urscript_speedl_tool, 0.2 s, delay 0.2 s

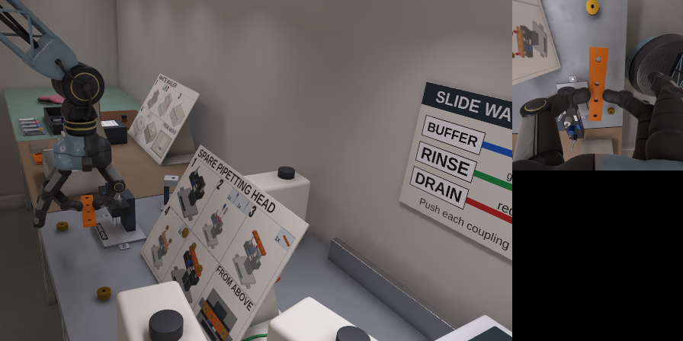R -338 456 845, 0 100 -1, -92 0 -38, 18, tips 0 -23 158, 30 94 176, 0 18 160, -30 95 176. Camera 592, 3 37 93, 100 -8 0

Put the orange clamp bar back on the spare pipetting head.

speedl(in_tool([-0.194, -0.123, -0.030, 0.01, -0.01, -0.21]), a=5)
rq_move(250)
set_thumb([0.000, 0.000, 0.000])
set_index([0.000, 0.000, 0.000])
set_middle([0.000, 0.000, 0.000])
set_ring([0.000, 0.000, 0.000])
